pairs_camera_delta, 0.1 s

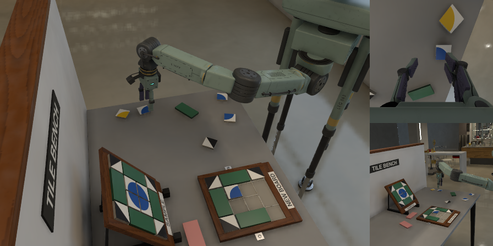R -153 -88 1262, -10 72 68, -43 -65 63, 63. Base. Camera 885, 0 -73 -69

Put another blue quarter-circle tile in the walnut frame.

position x=-19 y=-13 z=+27 rotation rx=+0.0 ry=+3.2 rz=-3.4 | base forward=+0 left=+0 turn_left=+0.0
